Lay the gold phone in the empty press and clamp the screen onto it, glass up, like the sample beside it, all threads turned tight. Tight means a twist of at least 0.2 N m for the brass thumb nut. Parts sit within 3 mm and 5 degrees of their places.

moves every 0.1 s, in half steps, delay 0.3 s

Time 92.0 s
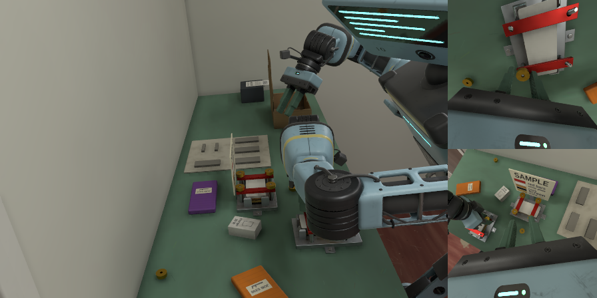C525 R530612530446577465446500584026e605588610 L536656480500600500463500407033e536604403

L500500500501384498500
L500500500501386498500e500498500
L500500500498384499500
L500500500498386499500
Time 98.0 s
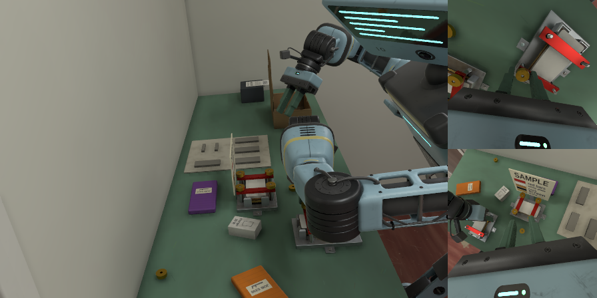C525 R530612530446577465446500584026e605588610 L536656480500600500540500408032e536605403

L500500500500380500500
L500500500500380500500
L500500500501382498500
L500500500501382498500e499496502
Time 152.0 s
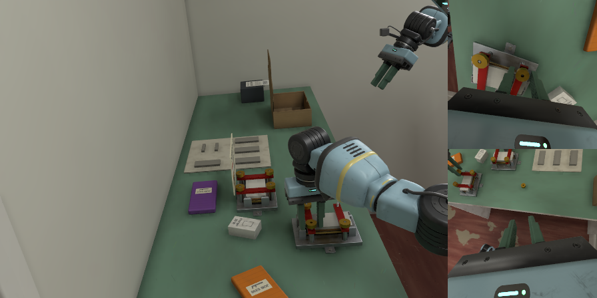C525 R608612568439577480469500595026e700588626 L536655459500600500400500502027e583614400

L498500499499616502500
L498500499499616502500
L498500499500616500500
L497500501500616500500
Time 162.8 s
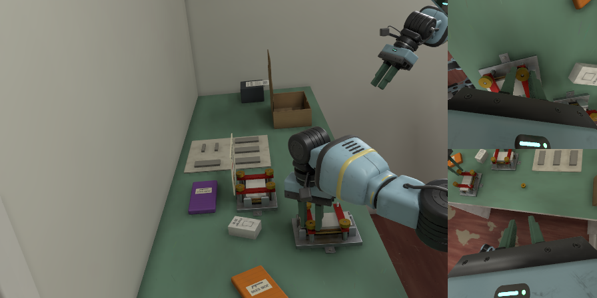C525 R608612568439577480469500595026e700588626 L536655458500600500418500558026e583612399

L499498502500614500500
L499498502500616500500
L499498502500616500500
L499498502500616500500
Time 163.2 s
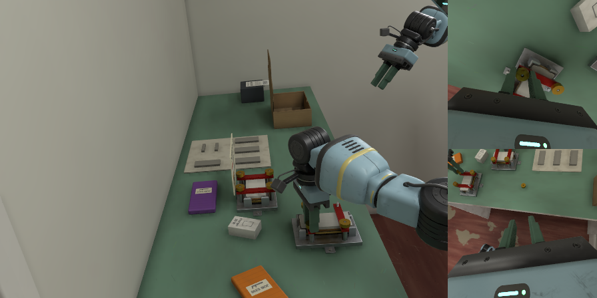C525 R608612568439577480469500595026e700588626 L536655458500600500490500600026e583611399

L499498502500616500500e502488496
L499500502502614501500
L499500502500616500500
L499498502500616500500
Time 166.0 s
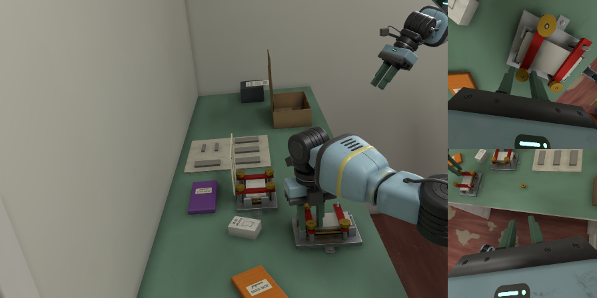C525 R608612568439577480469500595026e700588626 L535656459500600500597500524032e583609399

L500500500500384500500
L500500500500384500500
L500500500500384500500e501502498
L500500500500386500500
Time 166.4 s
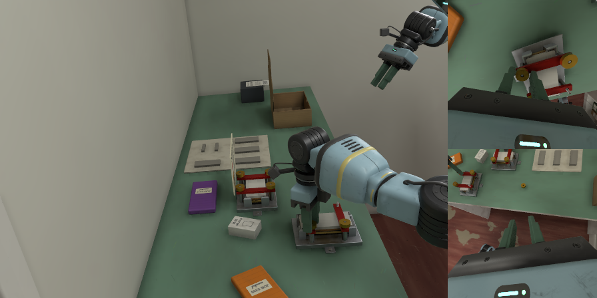C525 R608612568439577480469500595026e700588626 L536655458500600500545500589032e583610399

L500500500500384500500
L500500500500384500500
L500500500500386500500
L500500500500386500500
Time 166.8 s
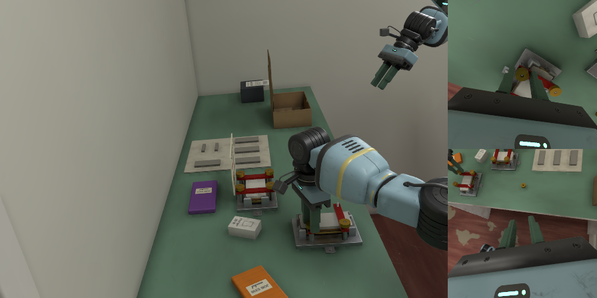C525 R608612568439577480469500595026e700588626 L535655458500600500462500593032e583610399

L500500500500386500500e499500502
L500500500501384498500
L500500500501406498500
L500500500500452500500
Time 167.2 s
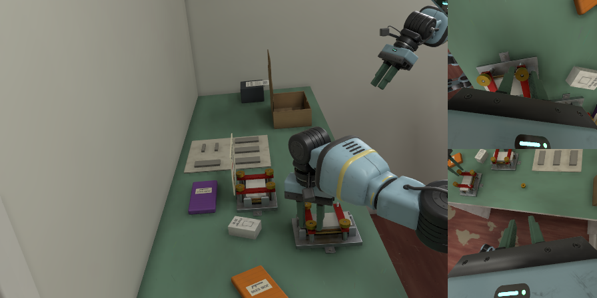C525 R608612568439577480469500595026e700588626 L535655458499600500405499532032e583612399

L500500500500486500500
hold
hold
L500500500500550500488
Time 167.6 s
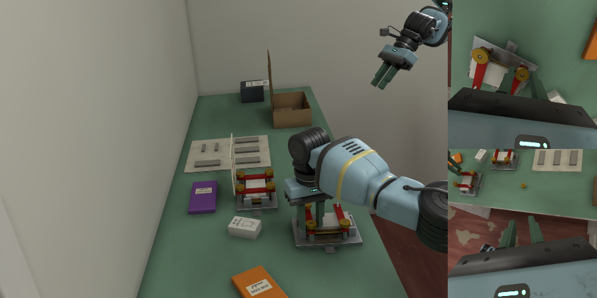C525 R608612568439577480469500595026e700588626 L535655458500600500402500479032e583612399

L500500500500598500500
L500500500500616500500
L500500500499616502500
L498500499499616502500
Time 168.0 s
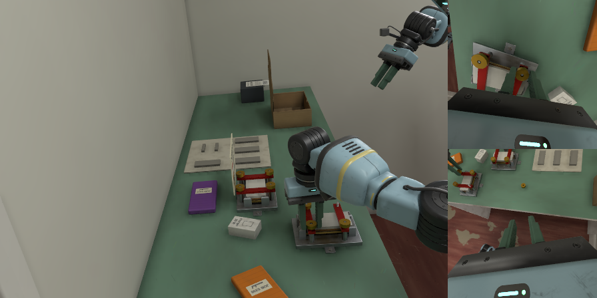C525 R608612568439577480469500595026e700588626 L536655459500600500400500503025e583612399

L498500499500618500500
L498500499500618500500
L498500499500616500500
L497500501500616500500
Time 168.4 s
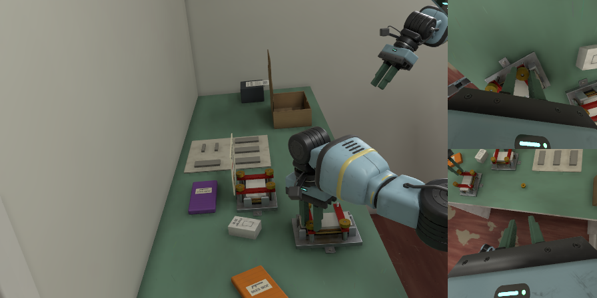C525 R608612568439577480469500595026e700588626 L536655458500600500437500578025e583611399

L497500501500618500500
L497500501502618501500
L497500501502616501500e499488497
L497500501502618501500
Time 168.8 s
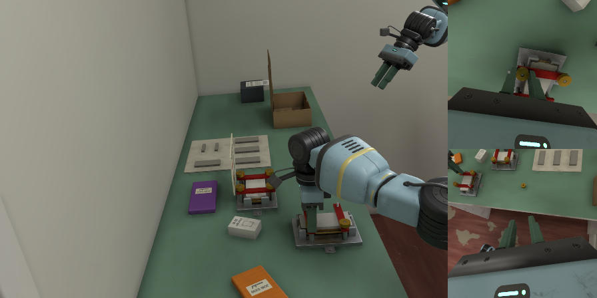C525 R608612568439577480469500595026e700588626 L536656458500600500519500598025e583610399

L499500502502618501500
L499500502502616501500
L498500504500616500500
L499500502500618500500
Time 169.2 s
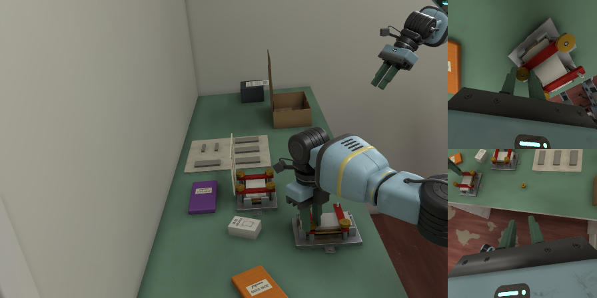C525 R608612568439577480469500595026e700588626 L536656458500600500588500548025e583609399

L499500502502618501500
L499500502502616501500
L499500502500618500500
L501500503500618500500
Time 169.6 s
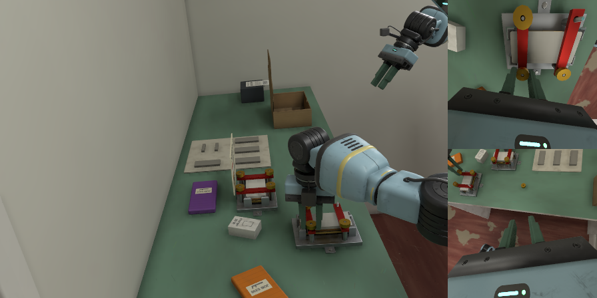C525 R608612568439577480469500595026e700588626 L535656458500600499594500465025e583608399

L501500503500618500500
L501500503500618500500
L501500503500618500500
L502500501500616500500
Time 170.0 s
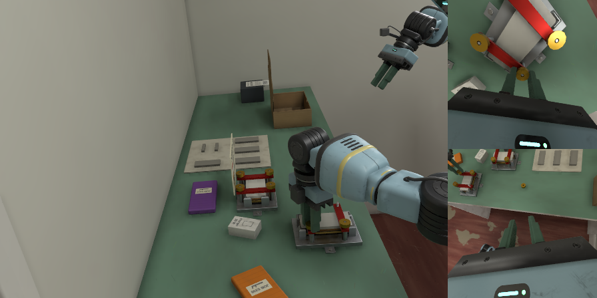C525 R608612568439577480469500595026e700588626 L535656458500600500533500406025e583608398

L502500501500602500510
L500500500500520500508e501494498
L500500500500432500500
L500500500500390500500
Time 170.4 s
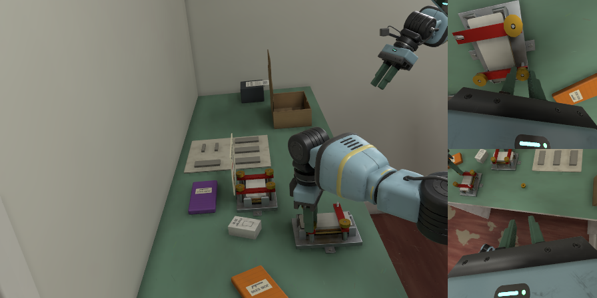C525 R608612568439577480469500595026e700588626 L535656458500600500451500413025e583607398

L500502500500382500500
L500500500500380500500
L500500500500380500500
L500500500500380500500e500498500
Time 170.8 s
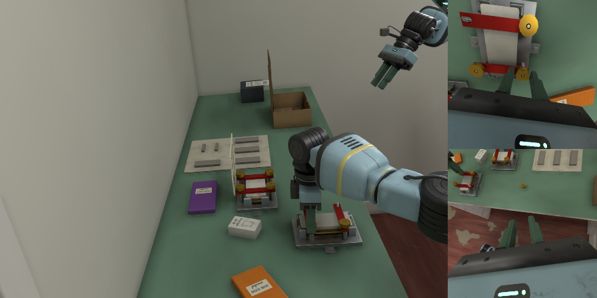C525 R608612568439577480469500595026e700588626 L535656459500600500495500400033e583607398

L500500500500380500500
L500500500500382500500
L500500500500382500500
L500500500500382500500
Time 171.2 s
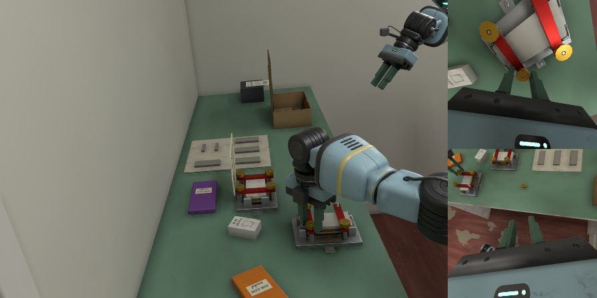C525 R608612568439577480469500595026e700588626 L535656459500600500574500433033e583608399

L500500500500380500500
L500500500500380500500
L500500500500382500500
L500500500500380500500e501500498
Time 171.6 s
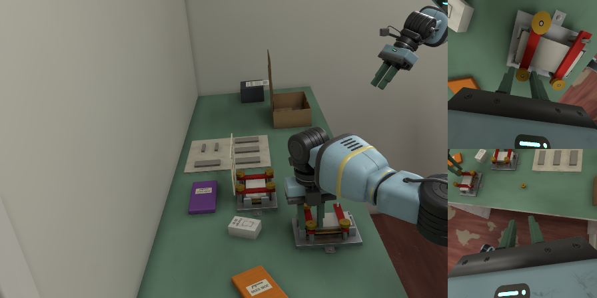C525 R608612568439577480469500595026e700588626 L535656459500600500599500515033e583608399

L500500500500380500500
L500500500500382500500
L500502500500382500500
L500500500500380500500
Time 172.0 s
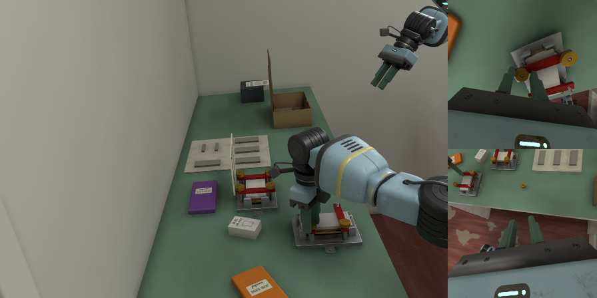C525 R608612568439577480469500595026e700588626 L535656459500600500550500586033e583609399

L500500500500380500500
L500500500500382500500
L500500500498382499500e498498504
L500500500498380499500
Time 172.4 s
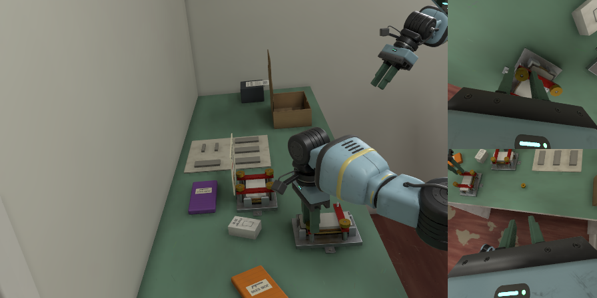C525 R608612568439577480469500595026e700588626 L535656459500600500465500594033e583611399

L500498500500380500500
L500500500500382500500
L500500500500388500500
L500500500500430500500
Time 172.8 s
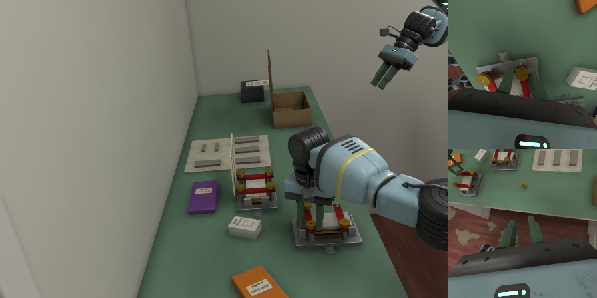C525 R608612568439577480469500595026e700588626 L535656459500600500405500532033e583611399

L500502500500474500500
hold
L500500500
L500500500500510500482
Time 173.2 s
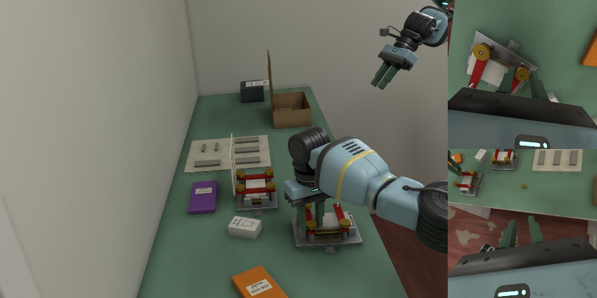C525 R608612568439577480469500595026e700588626 L535656459500600500405500468033e583613399

L500500500500548500500
L500500500500588500500
L500500500500608500500
L500500500500612500500
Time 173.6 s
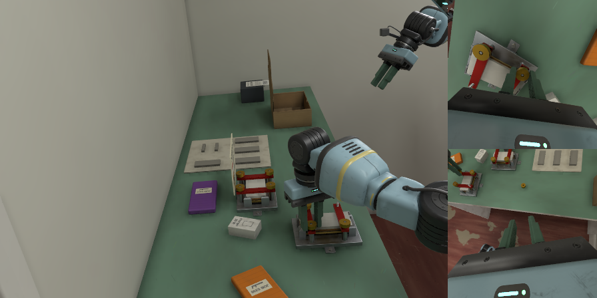C525 R608612568439577480469500595026e700588626 L535656459500600500403500475025e583613399

L498500499500612500500
L498500499500612500500
L498500499500612500500
L498500499500612500500
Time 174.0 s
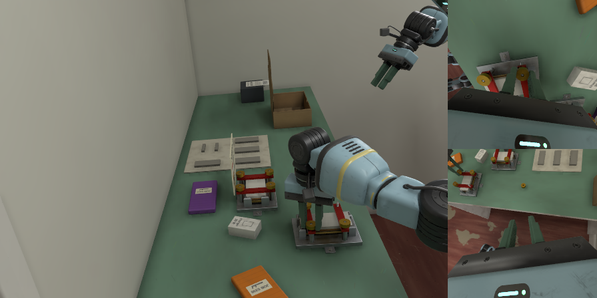C525 R608612568439577480469500595026e700588626 L536656459500600500414500551024e583612399

L498500499500612500500
L497500501500612500500
L497498501500612500500e497486501
L497498501500612500500
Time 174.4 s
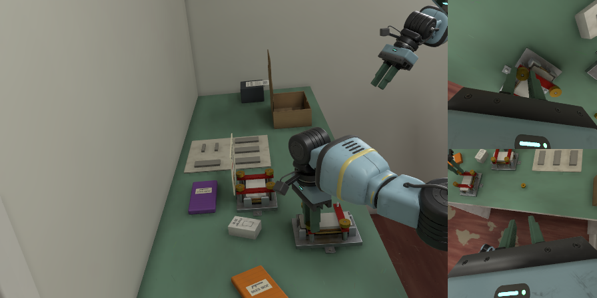C525 R608612568439577480469500595026e700588626 L536656458500600500480500598024e583611399

L497498501502612501500
L497498503502612501500
L497498503502612501500
L498498504502612501500
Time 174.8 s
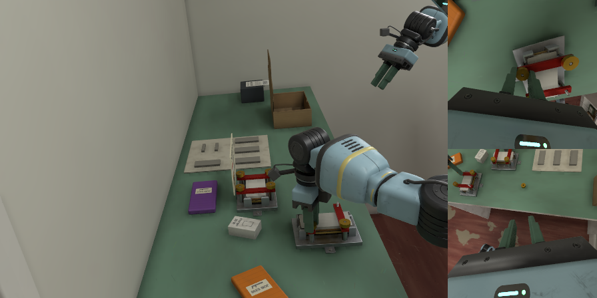C525 R608612568439577480469500595026e700588626 L536656458500600499559500581024e583609399

L498498504502612501500
L498498504500612500500
L498498504500612500500
L500498504500610500500
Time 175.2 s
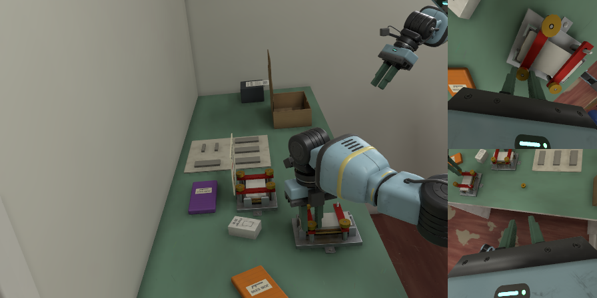C525 R608612568439577480469500595026e700588626 L536656458500600499599500510024e583609398

L501498503501594498500
L501498503501576498500
L501498503500568500500
L501498503500566500500
